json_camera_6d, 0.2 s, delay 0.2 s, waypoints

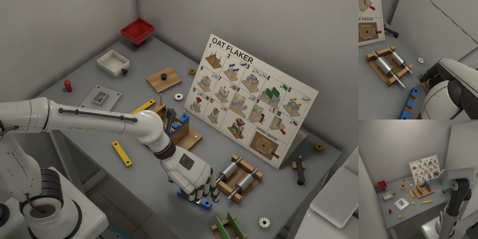R 45 212 1339, 2 62 79, 89 35 -30, 91, tips 21 -10 176, 21 142 178, 9 62 105, -14 57 94, -31 55 85. Base. Camera 2101, -2 -63 -78
{"arm": {"position": [0.045, 0.212, 1.339], "rotation": [0.465, -0.702, 0.539, 0.885, 0.355, -0.301], "gripper": 0.091, "thumb": [0.021, -0.010, 0.176], "index": [0.021, 0.142, 0.178], "middle": [0.009, 0.062, 0.105], "ring": [-0.014, 0.057, 0.094], "little": [-0.031, 0.055, 0.085]}, "base": [0.000, 0.000, 0.000]}

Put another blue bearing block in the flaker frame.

{"arm": {"position": [0.046, 0.224, 1.345], "rotation": [0.493, -0.685, 0.536, 0.870, 0.375, -0.321], "gripper": 0.090, "thumb": [0.021, -0.010, 0.176], "index": [0.021, 0.141, 0.178], "middle": [0.009, 0.062, 0.106], "ring": [-0.014, 0.057, 0.093], "little": [-0.030, 0.055, 0.085]}, "base": [0.000, 0.001, 0.000]}
